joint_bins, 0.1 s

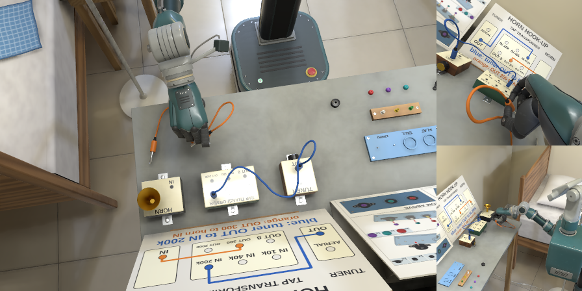R joints -1 39 19 110 50 -57 -2, 539 -368 75, 38 12 -92, 92 1 39, 3, tips 18 34 106, 18 58 108, 7 44 64, -10 42 57, -22 42 51. Torso joints 623. Camera 784 -353 835, -28 1 -96, 16 99 -3

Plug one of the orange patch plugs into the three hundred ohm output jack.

132 115 133 134 111 119 155 0 128 128 128 128 127 128 128 129 127 128 128 128 128 128 128 128
